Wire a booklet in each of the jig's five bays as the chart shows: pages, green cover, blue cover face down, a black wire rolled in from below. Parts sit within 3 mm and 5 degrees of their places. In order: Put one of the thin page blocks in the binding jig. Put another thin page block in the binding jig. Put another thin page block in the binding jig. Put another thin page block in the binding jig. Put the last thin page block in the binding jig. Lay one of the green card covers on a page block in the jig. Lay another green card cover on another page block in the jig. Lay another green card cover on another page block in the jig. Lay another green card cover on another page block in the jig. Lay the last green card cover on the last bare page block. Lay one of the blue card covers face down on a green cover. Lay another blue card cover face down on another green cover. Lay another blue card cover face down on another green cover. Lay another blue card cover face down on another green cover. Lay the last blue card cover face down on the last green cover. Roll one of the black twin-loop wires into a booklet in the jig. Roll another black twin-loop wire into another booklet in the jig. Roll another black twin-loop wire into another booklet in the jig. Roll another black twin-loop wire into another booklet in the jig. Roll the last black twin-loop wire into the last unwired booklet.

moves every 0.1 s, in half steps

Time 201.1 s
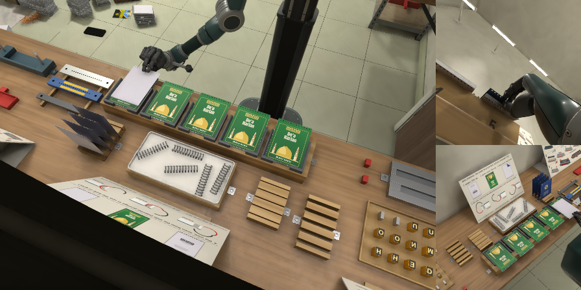C560 R435685429462489408509401509000t515541624i523553625m506551625r490543556l478541551e510664478

Rt500499500i500501500m500501500
R503500499500498500500t500498500i500501500m500501500r500499500
Rt500498500i500502500m500502500
Rt500497500i500502500m500503500
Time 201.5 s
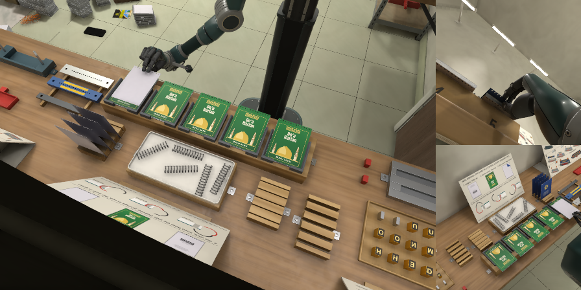C560 R435685429463488408509401509000t515539624i523555625m507553625r490542556l478541551e509664478

Rt500495500i500504500m500506500r500500501l500499501
Rt500493500i500504500m500506500r500499502l501498503
Rt500494501r500499506l501498505
Rt500499500i500502500
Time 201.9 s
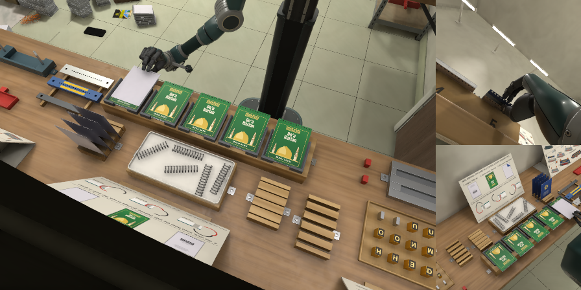C560 R435685429463488408509401509012t515532624i523559625m507559625r490541560l479539555e509664478

R502498501
R504500506t500502500r500500502l500500502
R507500514r500500502
R509498522506500496500r500500502l500500502
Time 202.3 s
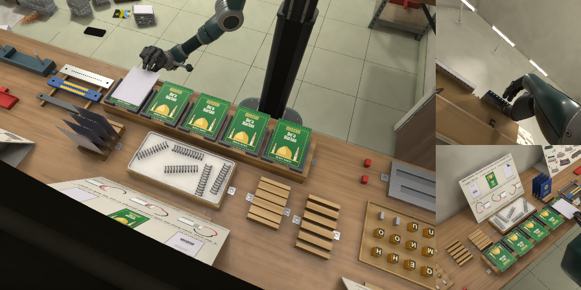C560 R436685431463489408509401508011t515534624i523559625m507560625r490541563l478539558e509664479

R511494523515502492500r500500502e541502540
R509488513531502486500r500500502l501500502
R503482504546502478500
R500478496555502473500
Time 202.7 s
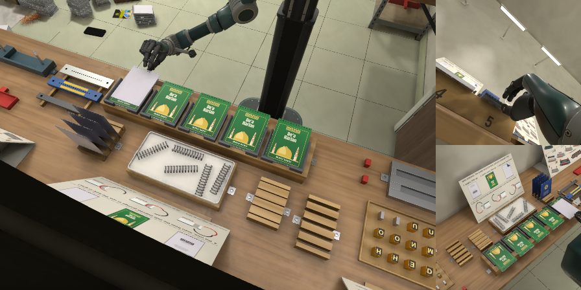C560 R436684433463513408498401487011t515534624i523559625m507560625r490541565l479539559e522664489

R497478492556504471500
R493482483549504477500
R490488475540502481500
R490492471528502489500e482486542
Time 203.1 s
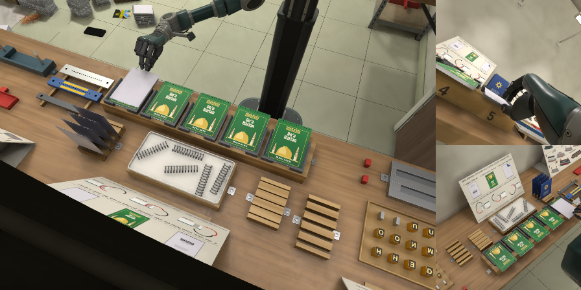C560 R435682430468554422480416450011t515534624i523559625m507560625r490541566l479539560e529660503

R491496473516502494500e479492525
R493498481508500497500e484498506
R497498488e490502497
hold
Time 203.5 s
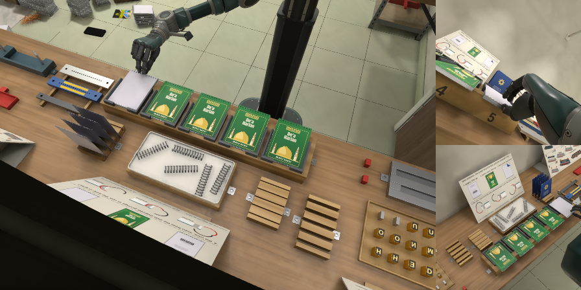C560 R433682426469558425478419446011t515534624i523559625m507560625r490541566l479539560e526659506

hold
hold
R503500499
R505498504
R506486512
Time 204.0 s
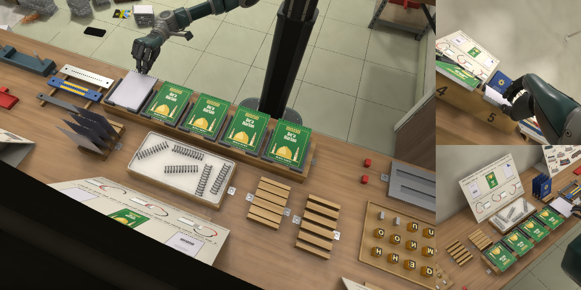C560 R434681427469558425478419446011t515534624i523559625m507560625r490541566l479539560e526659506

R506472516503500499500i500501500
R501444507512500494500i501500500
R494420490520500492500
R487426476521500492500i500499500e419444585
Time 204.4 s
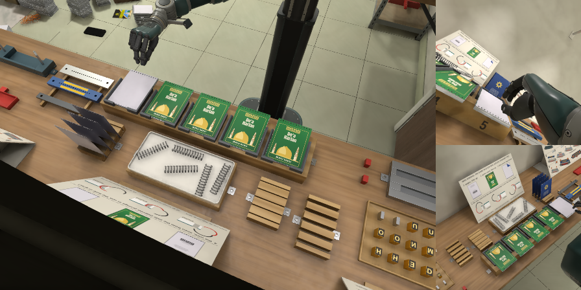C560 R433670428471565430475424440011t515534624i524560625m507560625r490541566l479539560e522653517

R484446468521500492500
R483458465520502492500
R484458464520502492500e382418548
R484458455522498491500e400452505
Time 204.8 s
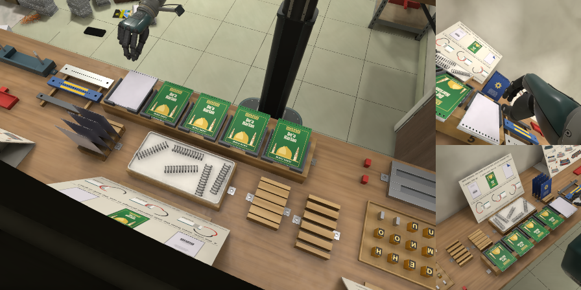C560 R430662422474575439471434430010t515534624i524559625m507560625r490541566l479539560e498637532

R477460440525498490500e419498457
R469462434528502489500e417512432
R466464428532504489500
R458468416536502486500
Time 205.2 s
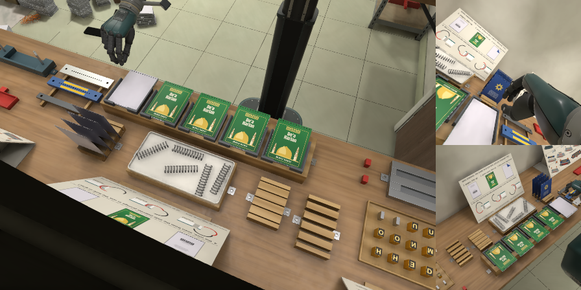C560 R424653408482589458467454417010t515534624i524559625m507560625r490541566l479539560e479637519

R455472405539500483500
R460480412536500486500
R467488426528502491500
R474494434524500492500
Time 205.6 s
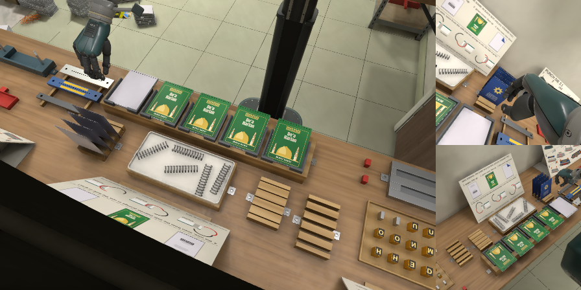C560 R416649392491598480463478410010t515534624i524559625m507560625r490541566l479539560e454624497

R473498432522500491500e468490391
R466508422521500492500e493520361
R468516414520498492500e506520352
R481516429513498495500
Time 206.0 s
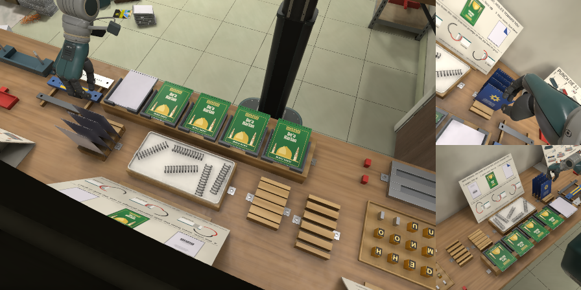C560 R408651377498600498462497408010t515534624i524559625m507560625r490541566l479539560e451625469

R490512455507500499500
R497506483
hold
hold
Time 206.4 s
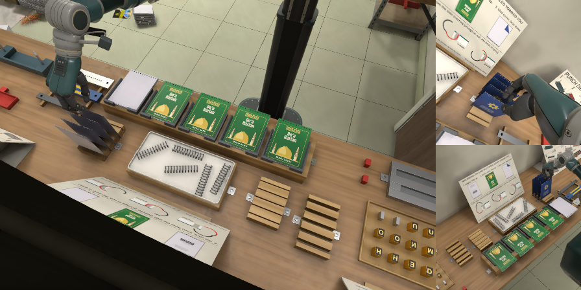C560 R405654369501600504462504408010t515534624i524559625m507560625r490541566l479539560e451624461

hold
hold
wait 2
R503496504
hold
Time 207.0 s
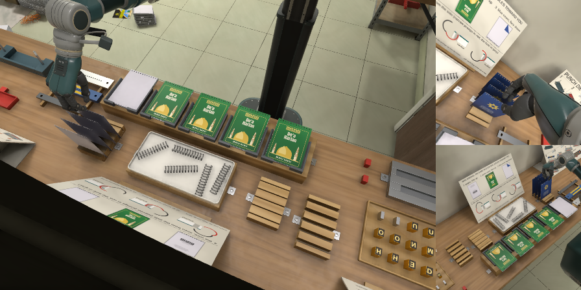C560 R405653369500600503462503408010t515534624i524559625m507560625r490541566l479539560e451624461

hold
hold
R504504500
R504510500
R504520502498500499500
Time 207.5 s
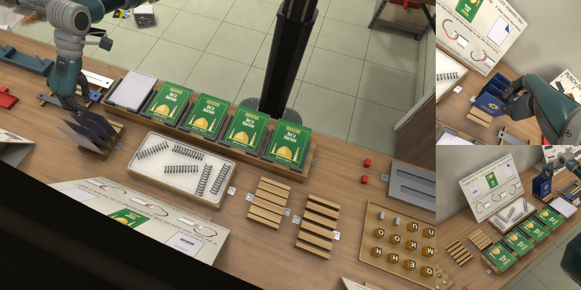C560 R406655369500600503462503408010t515534624i524559625m507560625r490541566l479539560e451625461

R505526504
R505526507498500499500
R506522510
R506514510
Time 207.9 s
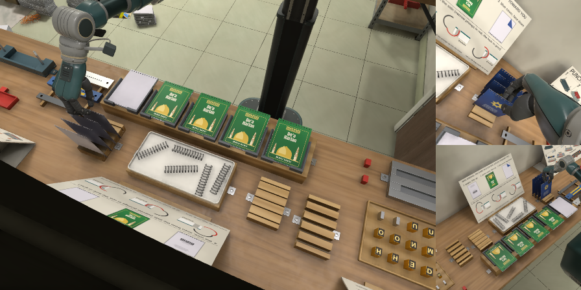C560 R406660370501600502462502408010t515534624i524559625m507560625r490541566l479539560e453627463

R507508508
hold
hold
Rt500502500i500498500m500497500
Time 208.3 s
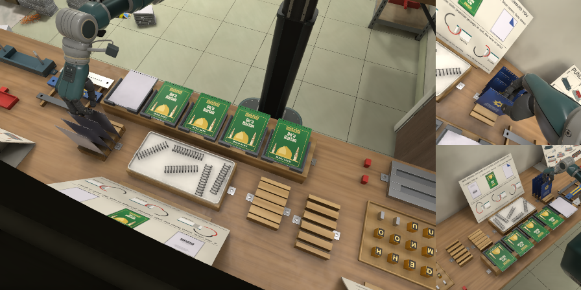C560 R407662371501600502462502408010t515534624i524559625m507560625r490541566l479539560e453628464

Rt500504500i500496500m500495500
Rt500504500
Rt500504500i500496500m500495500
Rt500504500i500496500m500495500
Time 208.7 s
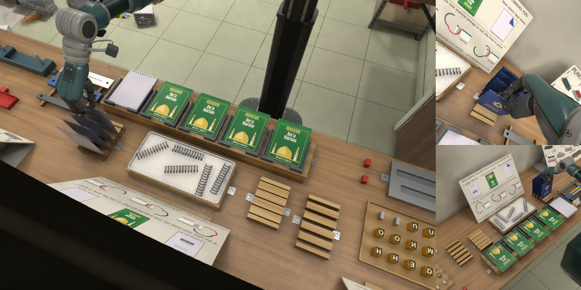C560 R407662371501600502462502408001t515539624i524554625m507554625r490541566l479539560e453628464

Rt500504500i500496500
Rt500501500m500499500
Rt501505498i499499499m499498498l500500499
Rt501510496i499497498m499496497r500500497l500500498
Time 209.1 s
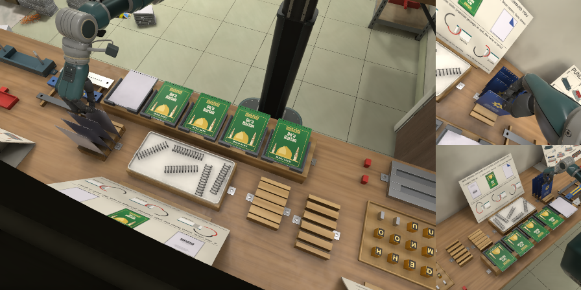C560 R407661371501600502462502408000t515540624i523552625m506552625r490541566l479539559e453628464

Rt501513495i499496498m499494497l501500497
Rt501511496r500500497
R504496502i499495498r500500497l501501497
R504488502
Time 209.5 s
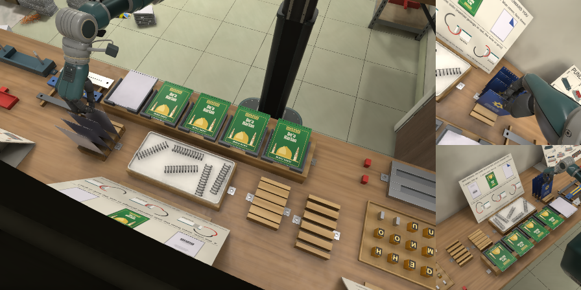C560 R407661371501600502462502408000t515541624i524552625m506552625r490541562l479539556e453628464

R501478503r500500497l500500498
R502456505r500500497l500500498
R508438511498502499500
R524430529492502503500r500501497l500501498
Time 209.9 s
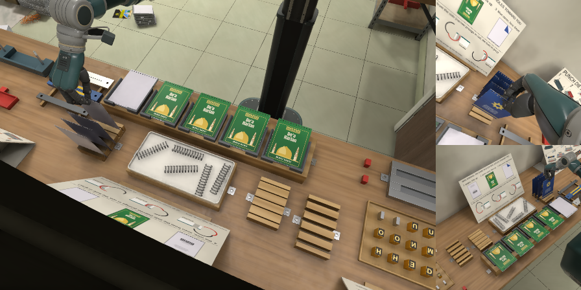C560 R407651372501600500461501408000t515541624i524552625m506552625r490541559l479540553e451625465

R538438549484500506500
R548462561476500508500e514518600
R556484564471500510500r499501499l500501499e536540606
R562498565468500511500e556552609
